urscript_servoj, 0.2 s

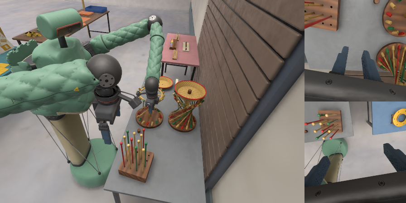R joints 19 117 2 117 123 -97 25, 495 -550 1447, 0 0 -100, 0 -100 0, 110. L joints 115 13 -115 113 -77 65 77, 610 -127 1123, 5 0 -100, 26 97 1, 29. Torso joints 782. Base. Camera 631 -890 1868, -2 75 -66, 100 7 5
servoj([0.3323, 2.0395, 0.0416, 2.0394, 2.1468, -1.6977, 0.4367]) # right
rq_move(0) # right
servoj([1.9989, 0.2337, -1.9994, 1.9744, -1.3411, 1.1265, 1.3469]) # left
rq_move(189) # left
set_torso([0.782])
set_base([0.000, 0.000, 0.0000])

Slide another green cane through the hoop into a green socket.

servoj([2.0276, 0.1442, -1.9797, 1.9984, -1.4082, 1.0923, 1.4851]) # left
set_base([0.000, 0.000, -0.0002])
